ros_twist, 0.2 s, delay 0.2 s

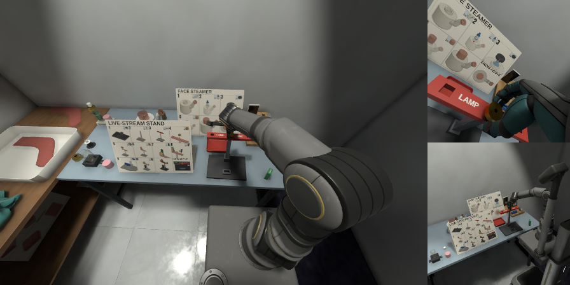R 462 103 1050, -2 2 -100, 95 -31 -3, 36, tips 12 15 105, 21 63 105, 6 64 105. Base. Head 2 52. Camera 14 162 1543, 62 2 -78, 4 -100 0

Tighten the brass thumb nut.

twist: {linear: {x: -0.002, y: -0.002, z: 0.002}, angular: {x: 0.03, y: -0.01, z: 1.23}}
gripper: {position: 0.038}
thumb: {thumb_x: 0.000, thumb_y: 0.000, thumb_z: 0.000}
index: {index_x: 0.000, index_y: 0.000, index_z: 0.000}
middle: {middle_x: 0.000, middle_y: 0.000, middle_z: 0.000}
cmd_vel: {linear: {x: 0.000, y: 0.000}, angular: {z: 0.00}}
head: {pan: 0.00, tilt: 0.00}
